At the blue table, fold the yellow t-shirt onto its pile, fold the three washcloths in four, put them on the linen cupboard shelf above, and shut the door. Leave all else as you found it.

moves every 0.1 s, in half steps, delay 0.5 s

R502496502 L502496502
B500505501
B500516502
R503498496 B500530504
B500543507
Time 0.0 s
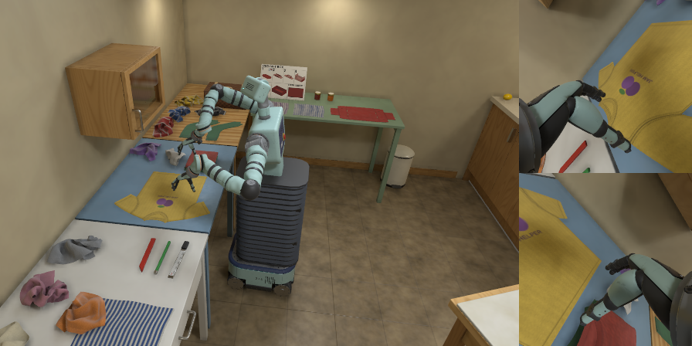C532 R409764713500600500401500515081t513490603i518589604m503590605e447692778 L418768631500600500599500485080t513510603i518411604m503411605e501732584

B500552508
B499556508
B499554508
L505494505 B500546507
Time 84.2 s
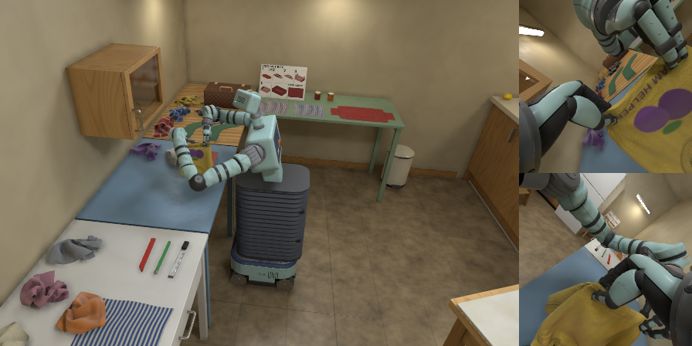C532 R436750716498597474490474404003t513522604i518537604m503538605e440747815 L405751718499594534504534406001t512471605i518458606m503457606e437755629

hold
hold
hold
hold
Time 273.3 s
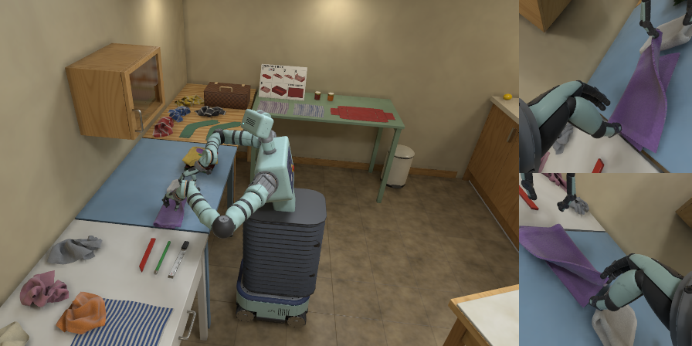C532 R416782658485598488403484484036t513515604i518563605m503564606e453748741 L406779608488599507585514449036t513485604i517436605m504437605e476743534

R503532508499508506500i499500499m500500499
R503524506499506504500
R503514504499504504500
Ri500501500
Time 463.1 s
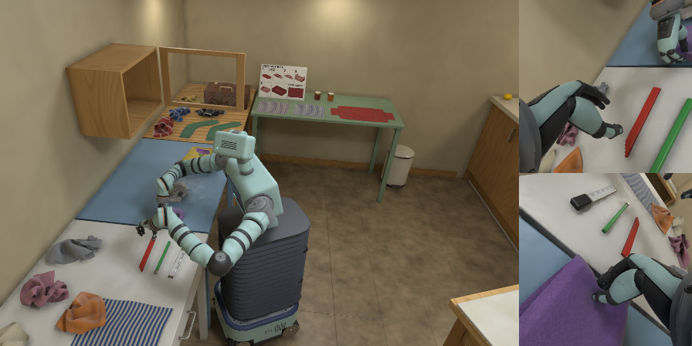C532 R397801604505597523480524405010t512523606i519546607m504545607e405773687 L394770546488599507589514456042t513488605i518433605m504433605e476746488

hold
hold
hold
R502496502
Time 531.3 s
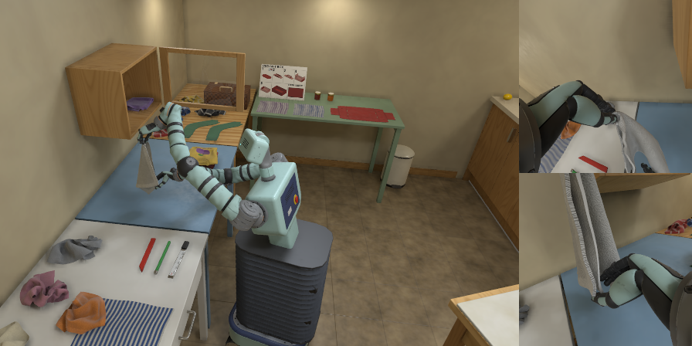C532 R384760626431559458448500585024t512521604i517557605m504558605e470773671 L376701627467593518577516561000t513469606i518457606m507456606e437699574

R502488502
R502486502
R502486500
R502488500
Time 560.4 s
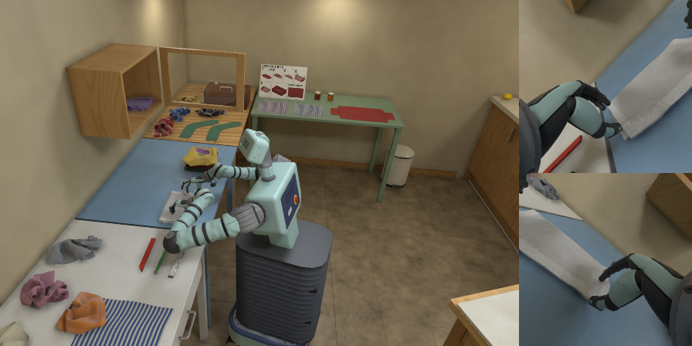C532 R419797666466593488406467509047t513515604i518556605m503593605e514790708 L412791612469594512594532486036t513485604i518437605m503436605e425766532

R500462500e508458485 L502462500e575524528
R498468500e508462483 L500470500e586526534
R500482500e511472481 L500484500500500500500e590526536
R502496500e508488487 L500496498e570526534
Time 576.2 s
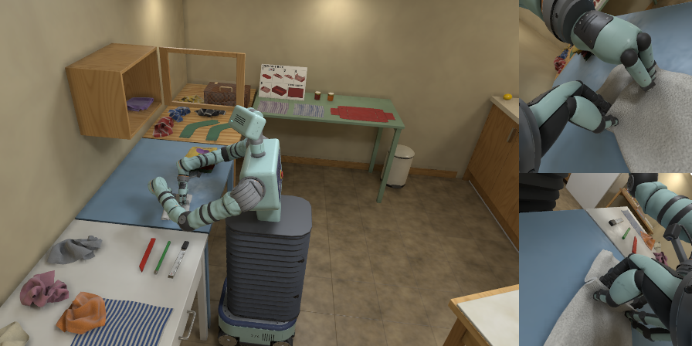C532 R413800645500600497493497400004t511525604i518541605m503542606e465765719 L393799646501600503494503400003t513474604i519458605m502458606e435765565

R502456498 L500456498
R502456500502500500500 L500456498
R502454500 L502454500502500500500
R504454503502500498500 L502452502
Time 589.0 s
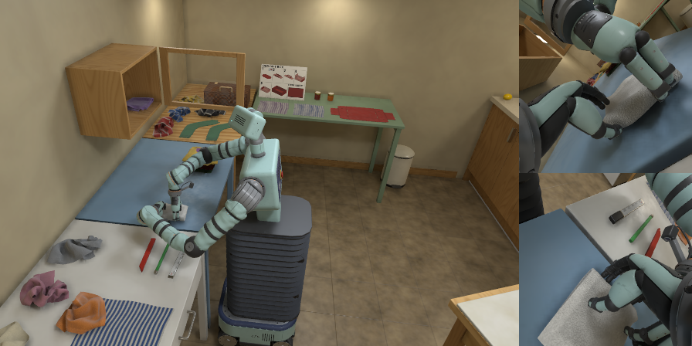C532 R412796616503594535494535407043t513512604i517567606m503567605e439751689 L391796617503590544495544410042t513488604i517434605m504433605e446774537

R501476494494500503500 L501476490
R501468494490500503500 L500466486
R501468496490500501500 L498458482496498499500
R500472498490500501500 L499454476492496501500
R500480500 L495450473486492500500
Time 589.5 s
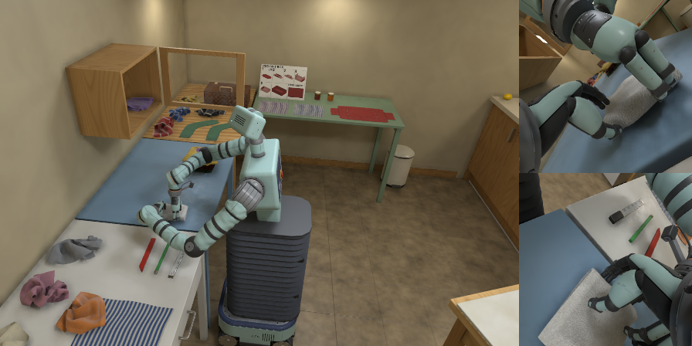C532 R412796616503594535494535407043t513512604i517567606m503567605e439750689 L391796617503590544495544410042t513488604i517434605m504433605e446774536

R498486502496500499500 L494450473482490500500
R496488503496500499500 L492458469482490502500
R496490503496500501500 L492464467484490502500
R496492501 L493470465488488498500
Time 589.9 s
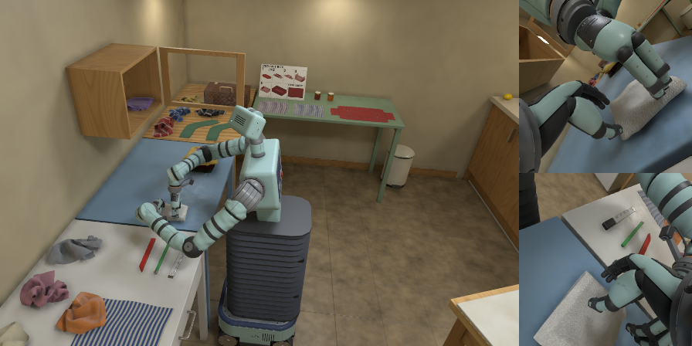C532 R411790615501596529493529405043t513512604i517567606m503567605e439749690 L391790614503590543495543410042t513488604i517434605m504433605e444771533

R496492501498500500500 L491474462492486499500
R492494499 L491476459494486499500
R490494499498500500500 L492478457492484499500
R490494499 L490482454492484499500
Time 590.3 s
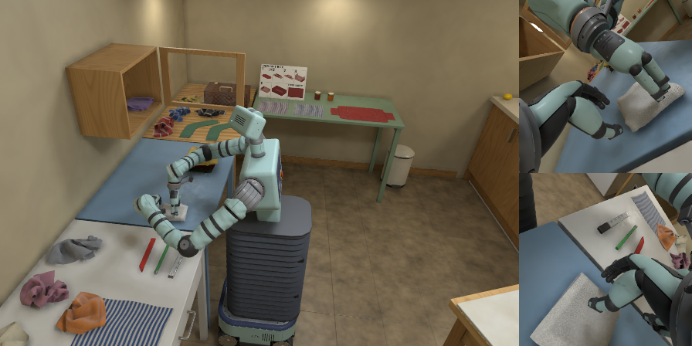C532 R411787614501597525494525403043t513512604i517567606m503567605e439748691 L389780607500595531501531405042t513488604i517434605m504433605e441763526

R488494498498500502500 L488482452492484499500
R486494496 L490484450492484497500
R486496496498500500500 L490488450494484497500
R488496498498500500500 L490492454494486499500
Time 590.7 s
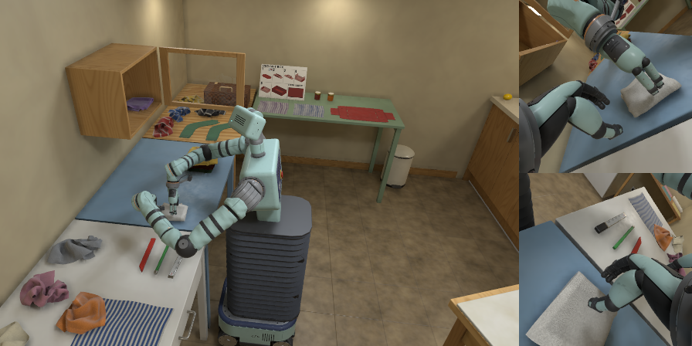C532 R409786614501597524494524403043t513512604i517567606m503567605e439748691 L387775598497597524511524404042t513488604i517434605m504433605e441757519

R488496498 L491492460494490499500e508494489
R492496499 L495494473496492499500
L498496486
R500498502 L501498494
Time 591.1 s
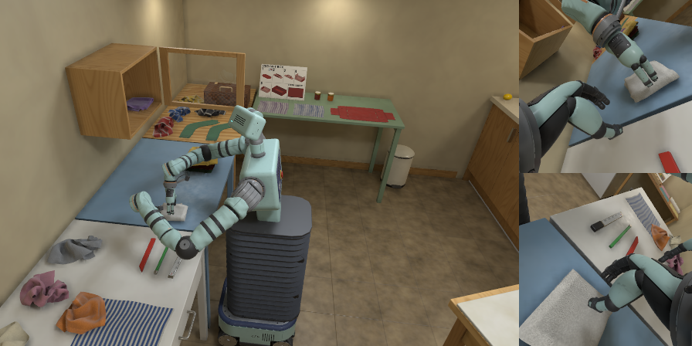C532 R406786614501597523494523403043t513512604i517567606m503567605e439748690 L384771587496598518524518405042t513488604i517434605m504433605e443752513

hold
hold
hold
R504500501t500505500i500495500m500495500
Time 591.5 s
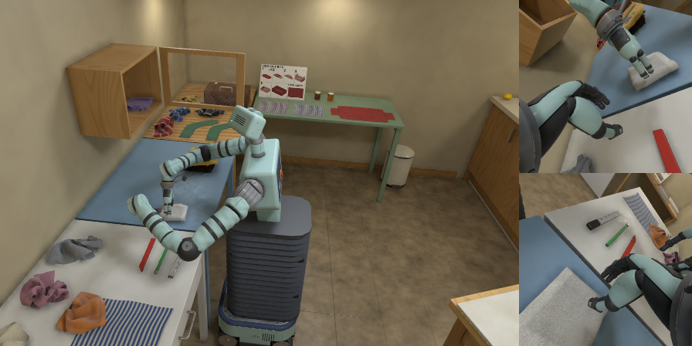C532 R403786613501598522494522403043t513512604i517567606m503567605e438747688 L381771578496599514532515406042t513488604i517434605m504433605e446751509

R502504500
R502508498500498500500t500501500i500499500m500499500
R500514498t501510499i500494499m500497499
R500518498500498500500t500502500i500498500m500499500
R502518498t500505499i500495499m500497499
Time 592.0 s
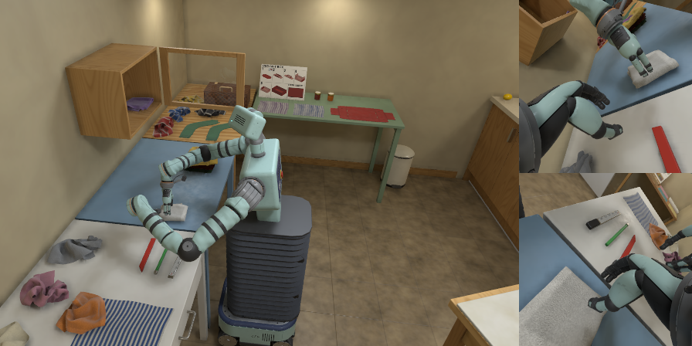C532 R402786613501598522494522403043t513512604i517567606m503567605e438747688 L381771577496599514533515407042t513488604i517434605m504433605e446750508

R502518500502498500500t499497500i500501500m500500501
R502520500
R502520500500498500500m500501500
R502518502500498502500
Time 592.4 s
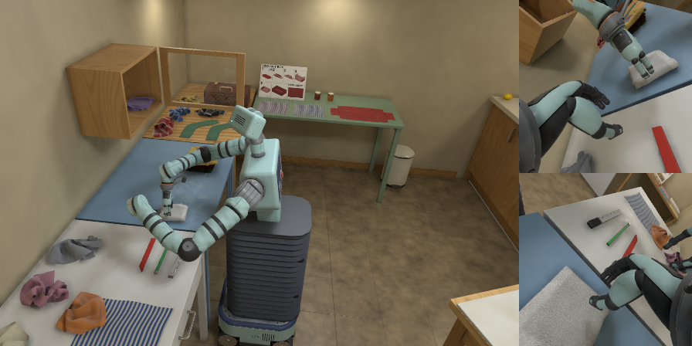C532 R402788612501598522494522403034t513517604i517563606m503563605e438749687 L381771577496599514532515407042t513488604i517434605m504433605e446750508

R502518502
R502518502500500500500
R502518502
R502516502502498500500
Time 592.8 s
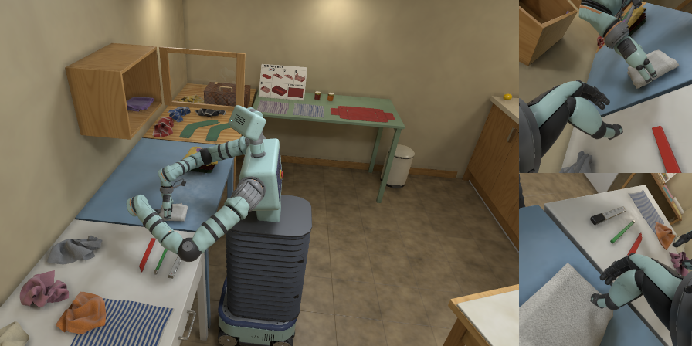C532 R402793612501597523496523403030t513518604i517560605m503561606e439751685 L381771577496599514532515407042t513488604i517434605m504433605e446750508

R504512503
R504506503
hold
Rt501500500
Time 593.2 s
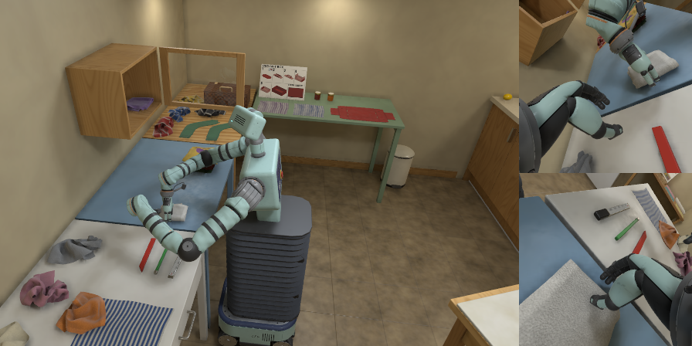C532 R402798612501597523497523403032t512517604i517561605m503562605e440753685 L381771577496599514532515407042t513488604i517434605m504433605e446750508

hold
hold
Rt501500501
hold
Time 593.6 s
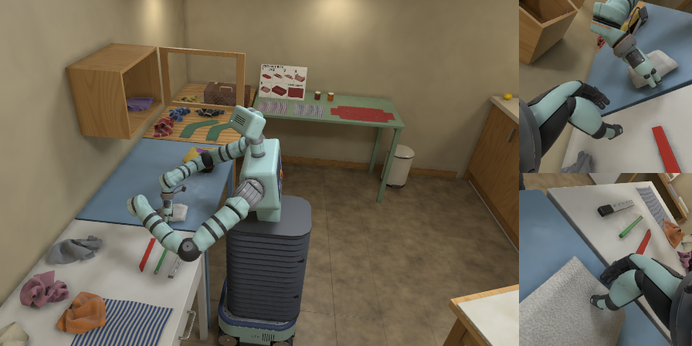C532 R402801612500597524498524403032t512517604i517561605m503562605e441755684 L381771577496599514532515407042t513488604i517434605m504433605e446750508

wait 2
R501500504t500504500i500497500m500498500
Rt500506499i500495500m500495500
R503500506t500506499
R503500506t500506500i500495500m500495500
R503500506i500495500m500495500
R503500506t500504500i500495500m500495500
R501500506t500506500i500494500m500495500
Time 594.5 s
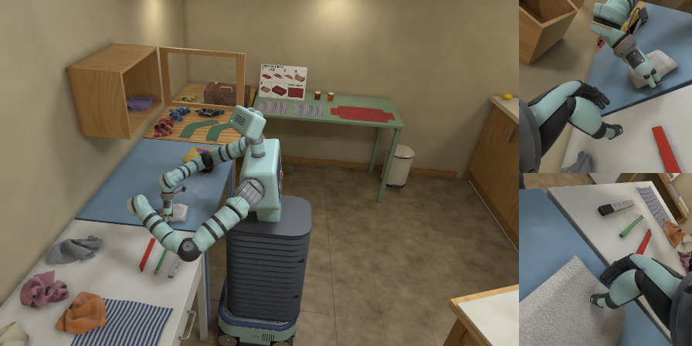C532 R402802612500597524498524403029t513519605i517560605m503561605e441755684 L381771577496599514532515407042t513488604i517434605m504433605e446750508

R501500508t500506499i500494499m500495500 L502496502
R503500508t500507499i500493499m500495500e506510503
R503502508t500508499i500494500m500495500
R501500508i500495500m500495500
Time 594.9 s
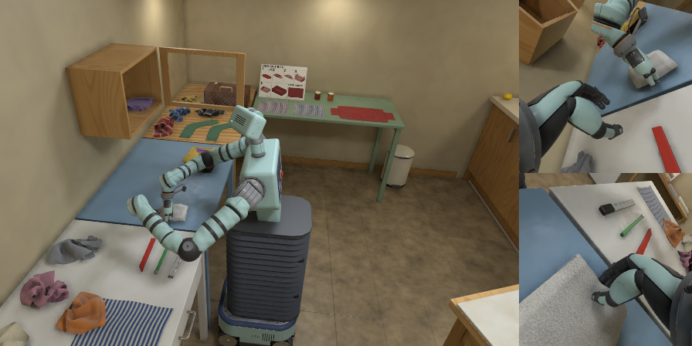C532 R402802613500597524498524403019t512523605i517554606m503554605e441755685 L381771577496599514532515407042t513488604i517434605m504433605e446750508

R501500508t501501500i500493500m500494500
Rt501501499i500492498m500493499
Ri500492498m500493499
Ri500493498m500493499
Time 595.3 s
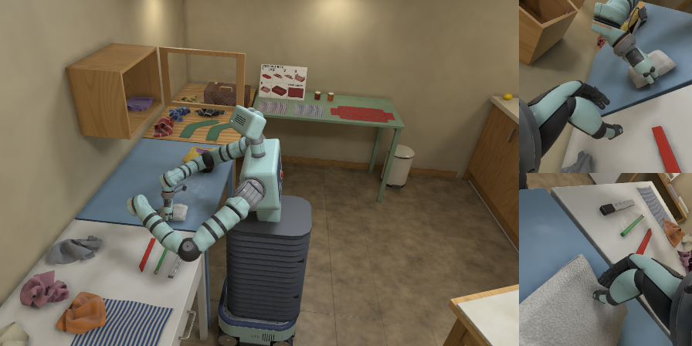C532 R402801614500597524498524403010t512526605i518549605m503549605e442756686 L381771577496599514532515407042t513488604i517434605m504433605e446750508

R501500504t501509498i499497499m501497498
Rt502518496i499493497m501496497
Rt503525493i498488495m501494496
Rt503526491i498487494m500492496
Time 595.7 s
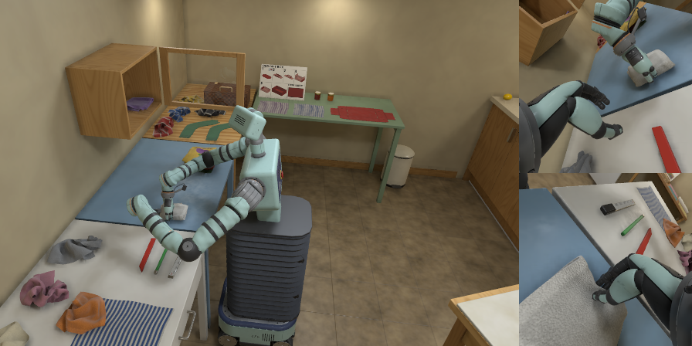C532 R402801615500597524498524403008t512524605i518544606m503545606e442756687 L381771577496599514532515407042t513488604i517434605m504433605e446750508

hold
Ri499487494m501491495
Rt503526491m502490496
hold
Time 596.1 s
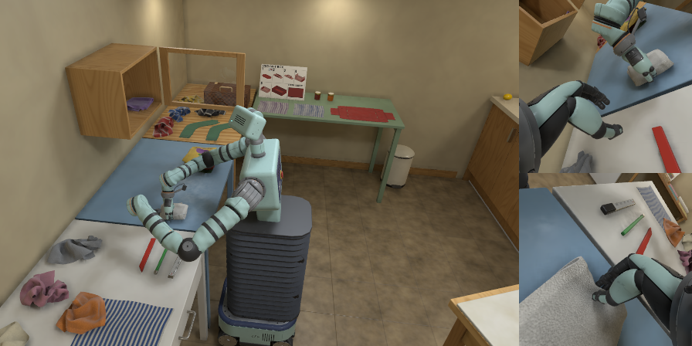C532 R402801615500597524498524403006t512524605i518543605m504544606e442756687 L381771577496599514532515407042t513488604i517434605m504433605e446750508

Ri500487494
Rm499491495
R501498504
R503494504
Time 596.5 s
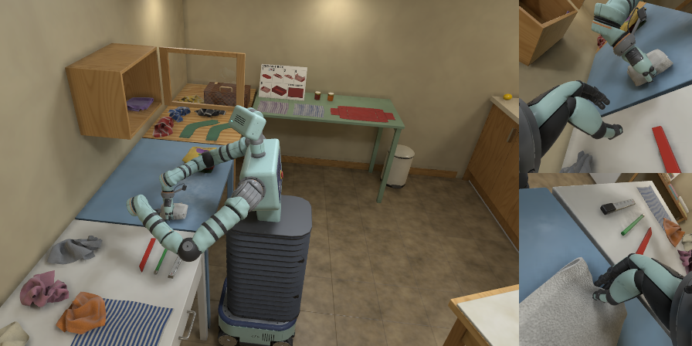C532 R402801615500597524498524403004t511525605i518541605m503543606e442756687 L381771577496599514532515407042t513488604i517434605m504433605e446750508

R503486506498502500500
R503476508
R503464510
R502456514496502501500
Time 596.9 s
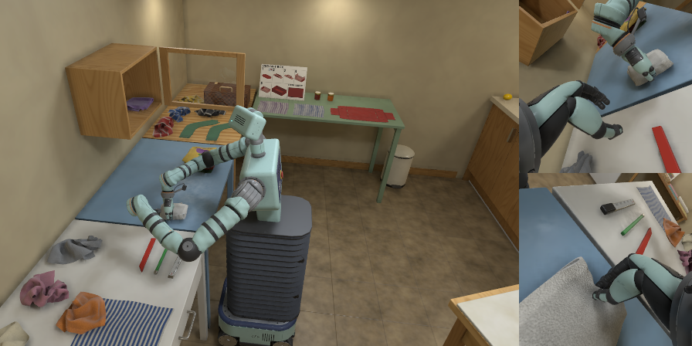C532 R402801615500597524498524403004t512525606i517541605m505543606e442756687 L381771577496599514532515407042t513488604i517434605m504433605e446750508

R500450518
R500446518496502499500
R499446520494504499500
R499446526492510499500
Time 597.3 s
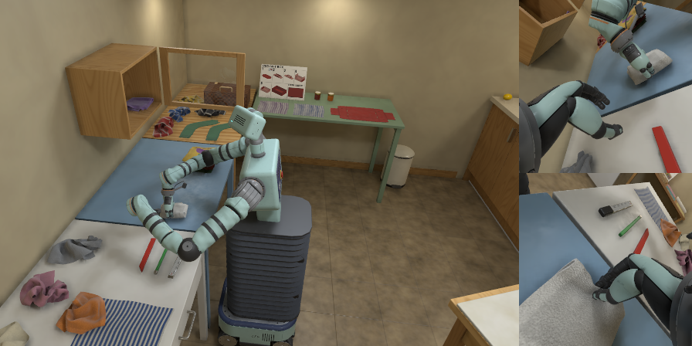C532 R402798616501597523497523403004t512526606i518541605m505543606e441755688 L381771577496599514532515407042t513488604i517434605m504433605e446750508

R496444528490512501500
R494444529490512501500
R492446529492512501500
R492450529492512501500
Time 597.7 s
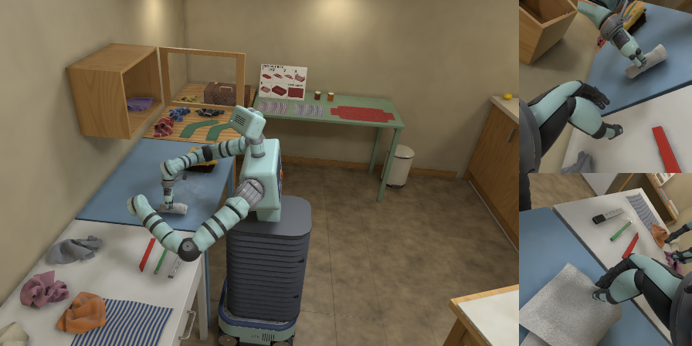C532 R402787620501598520495520402004t512526606i518541605m505543606e440750693 L381771577496599514532515407042t513488604i517434605m504433605e446750508

R492454529490512501500
R490458527490514503500
R491464523492516503500
R491466521492516503500
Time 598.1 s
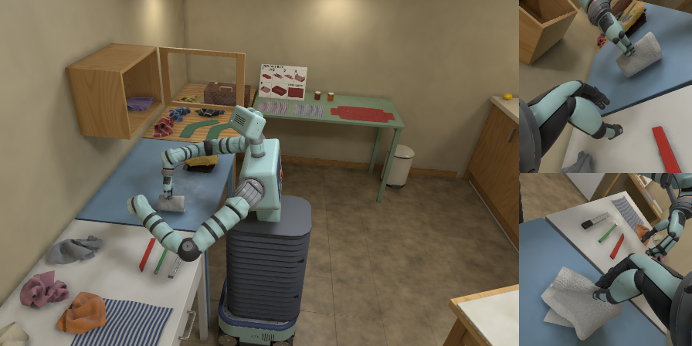C532 R400776625502599513486513402004t512526605i518541605m505543607e441745700 L381771577496599514532515407042t513488604i517434605m504433605e446750508

R491468521492518503500
R491470521492518503500
R489472519492518503500e510504513
R489474519491518505500
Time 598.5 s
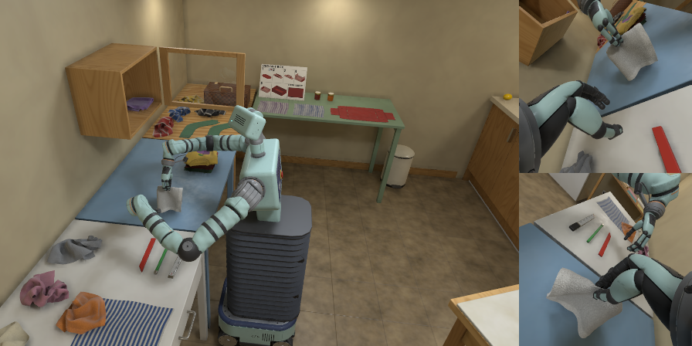C532 R398766631501600506476506403004t511526605i518541605m505544607e442741707 L381771577496599514532515407042t513488604i517434605m504433605e446750508

R490478517491518505500
R488480515492516503500
R490484513494514503500
R492488511494512503500
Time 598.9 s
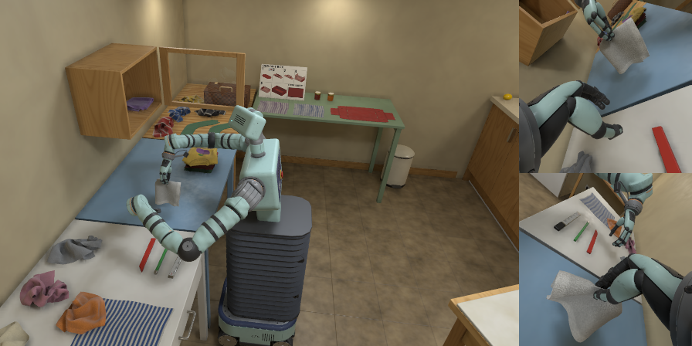C532 R395760635499600499463499407004t511526605i518541605m505544607e445739712 L381771577496599514532515407042t513488604i517434605m504433605e446750508

R495492505496508501500
R499494504498506502500
R502496502
hold
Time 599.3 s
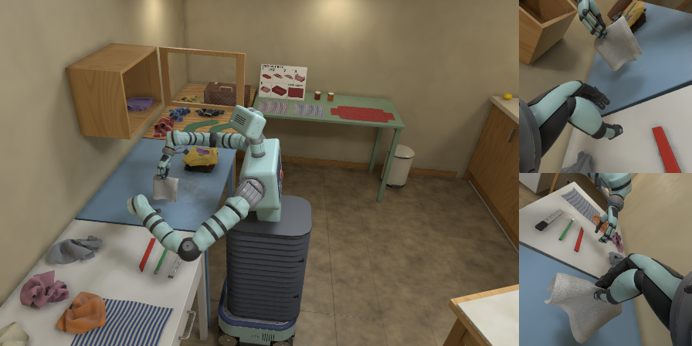C532 R392756638496600493451492413003t510527605i518541605m505544607e447740715 L381771577496599514532515407042t513488604i517434605m504433605e446750508

hold
hold
hold
hold
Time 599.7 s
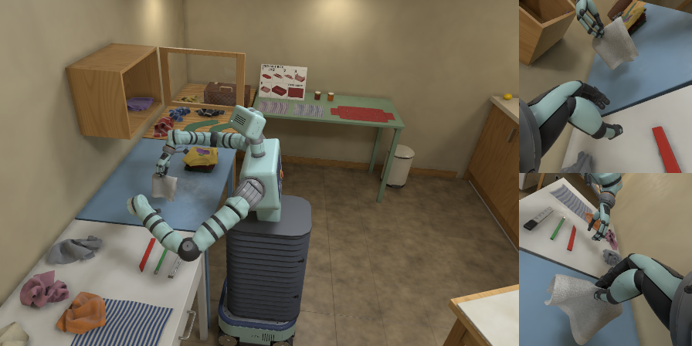C532 R391755639494599491446489416003t510527605i518541605m505544607e448740716 L381771577496599514532515407042t513488604i517434605m504433605e446750508

hold
hold
hold
hold
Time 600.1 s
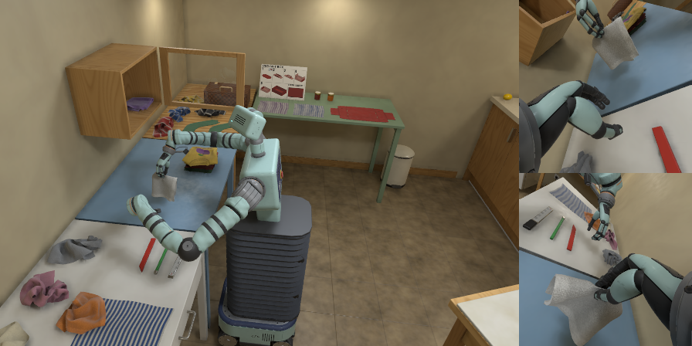C532 R391755639494599491446489416003t510527605i518541605m505544607e448740716 L381771577496599514532515407042t513488604i517434605m504433605e446750508

hold
hold
hold
hold
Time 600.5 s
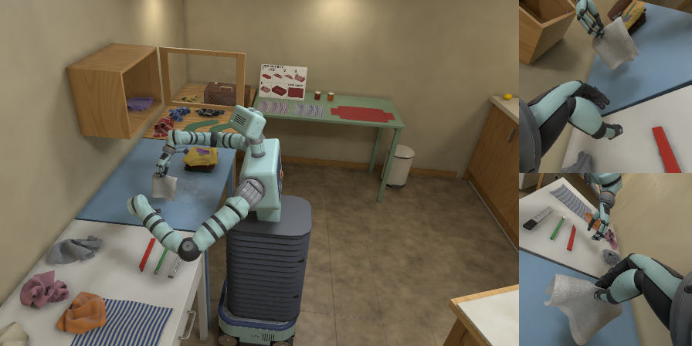C532 R391755639494599491446489416003t510527605i518541605m505544607e448740716 L381771577496599514532515407042t513488604i517434605m504433605e446750508

hold
hold
R502496502 B500500501
R503496506500502500500 B500500502
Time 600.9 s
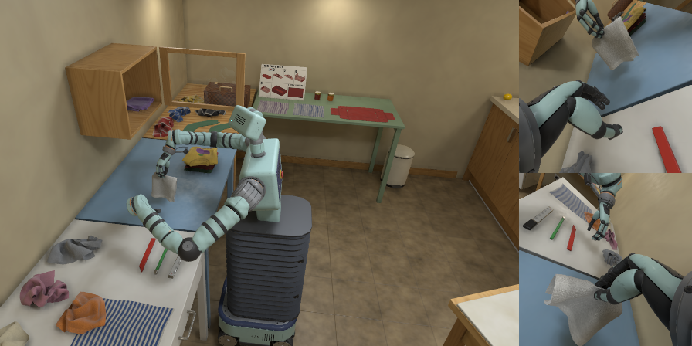C532 R391755639494599491446489416003t510527605i518541605m505544607e448740716 L381771577496599514532515407042t513488604i517434605m504433605e446750508

R505496509 B500500504
R507498511500502500500 B501500506
R506498513500504500500 B501500507
R506496517500504500500 B500500508
R508496519500504500500 B500500510
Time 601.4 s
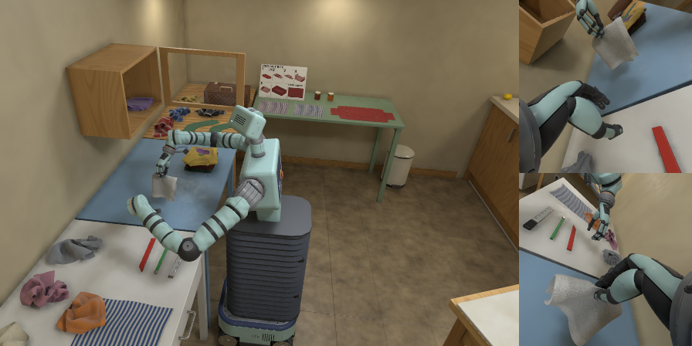C532 R391755639494599491446489416003t510527605i518541605m505544607e448740716 L381771577496599514533515407042t513488604i517434605m504433605e446750508

R509496521500504500500 B501500512
R509496525500504500500 B501500513
R508498527500506500500 B501500514
R510498530500508500500 B501500516
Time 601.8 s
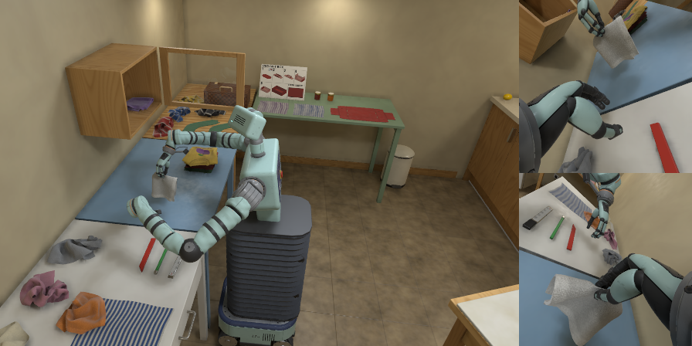C532 R391755640494599491446489417003t510527605i518541605m505544607e447740717 L382771574495599514534515407042t513488604i517434605m504433605e447750507

R512496532500508500500 B501501517
R514496534500506500500 B501501518
R514496534500506500500 B502500519
R513498536500508500500 B502500520
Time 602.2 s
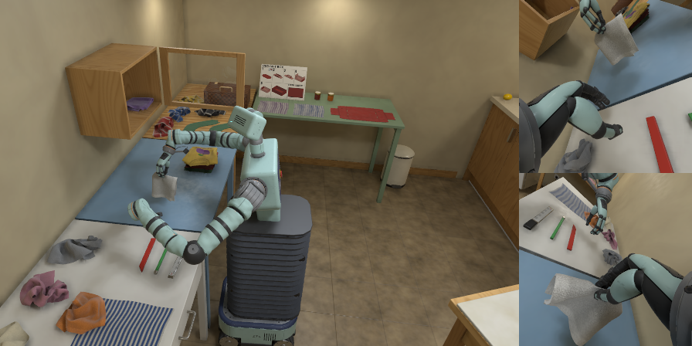C532 R391755640494599491446489416003t510527605i518541605m505544607e446740718 L383771569495599514538515409042t513488604i517434605m504433605e451750505

R511498540500510500500 B501500521
R513496540500510500500 B501500521
R517496541500508500500 B501500522
R517496543500508500500 B502500523
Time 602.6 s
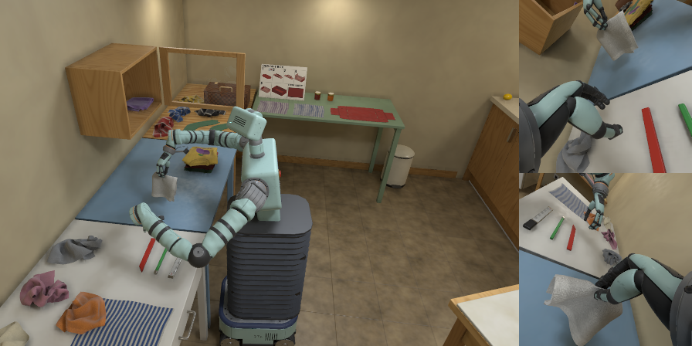C532 R391755640494599491446489416003t510527605i518541605m505544607e445739720 L385771562494599513543515411042t513488604i517434605m504433605e456750501

R515498542500510500500e529500528 B502500524
R513498542500510498500 B502501524
R514498544500510498500 B501501524
R516496545500510500500 B501500524
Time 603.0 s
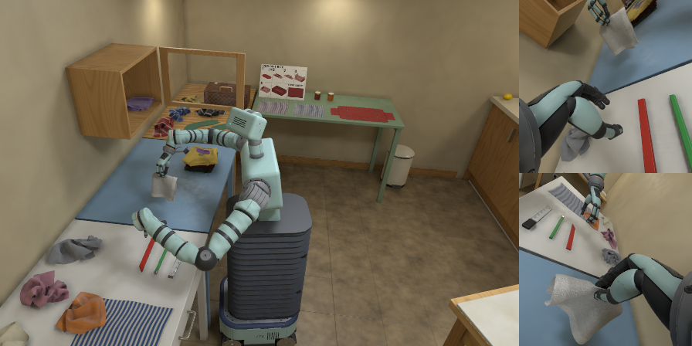C532 R391755640494599491446489417003t510527605i518541605m505544607e443738722 L388771553493599513548515414042t513488604i517434605m504433605e463750497

R518496545500510500500 B501500524
R516496545500510500500 B502500524
R512498544500508500500 B502500524
R513498542502508500500 B502500523
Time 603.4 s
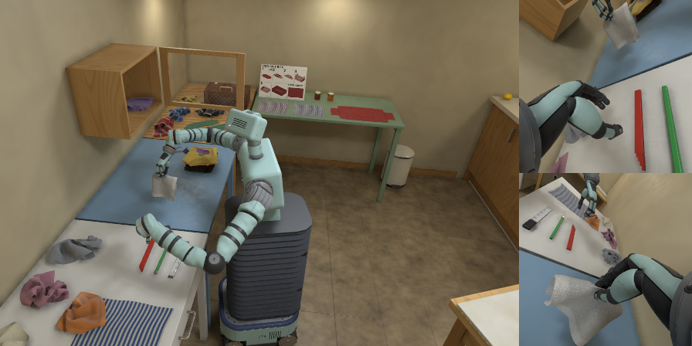C532 R391755640495599491446489417003t510527605i518541605m505544607e441737723 L392771543492599512555515417042t513488604i517434605m504433605e471751493

R515498542502510500500 B501500523
R515496540500510500500 B501501523
R517496541500508500500 B502501522
R515498538500508500500e537484525 B502500521
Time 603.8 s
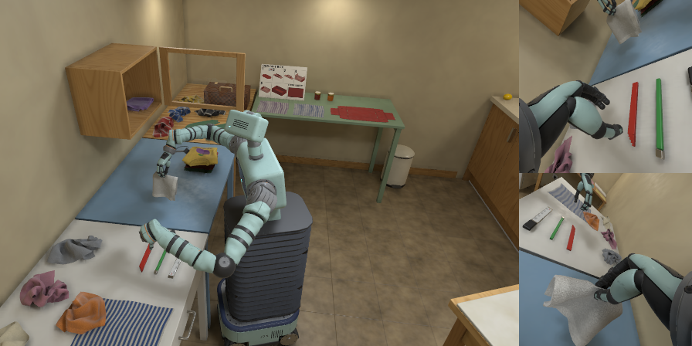C532 R391754640494599490445489417003t510527605i518541605m505544607e441733726 L397770534491599512561515422042t513488604i517434605m504433605e479751490

R511498538500508500500 B501500520
R511498538500508500500 B501500519
R514496534500508500500 B501500519
R514496532500508500500 B501500518
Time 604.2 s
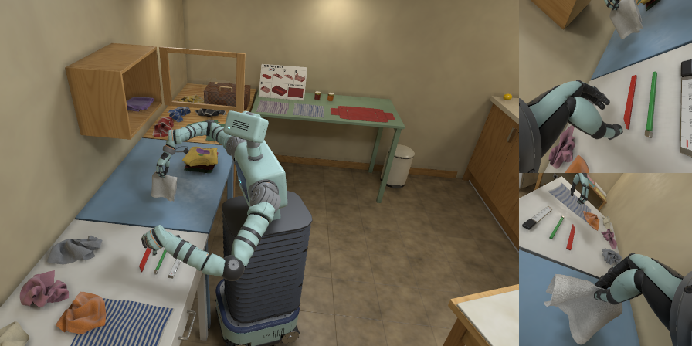C532 R391755640494599491446489417003t510527605i518541605m505544607e441728727 L402771525490599511566515426042t513488604i517434605m504433605e488751487

R512498530500506500500 B501500516
R510498528500506500500 B501500515
R509498525500506500500 B501500514
R509496523502504500500 B501500513
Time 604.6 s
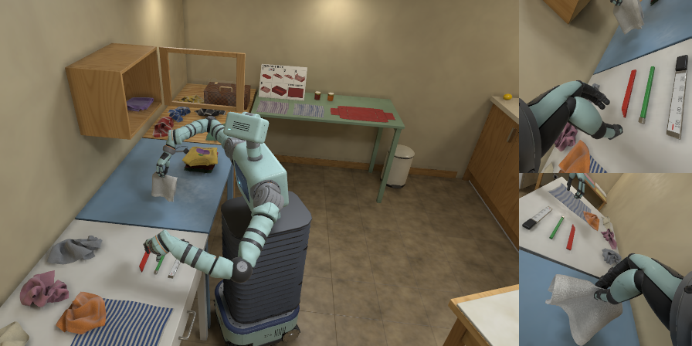C532 R391755640494599491446489417003t510527605i518541605m505544607e442723728 L407771518490599511570515430042t513488604i517434605m504433605e495751485

R509496521502504500500 B501500511
R508496517500504500500 B501500510
R506498515500504500500 B500501508
R504498513 B500501506
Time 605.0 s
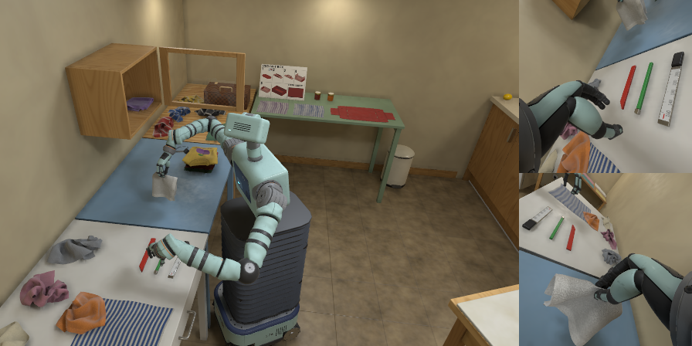C532 R391755640494599490446489417003t510527605i518541605m505544607e442722728 L412771513489599510574515434042t513488604i517434605m504433605e501751484

R507496509500502500500 B500500505
R505496507 B501500504
hold
hold
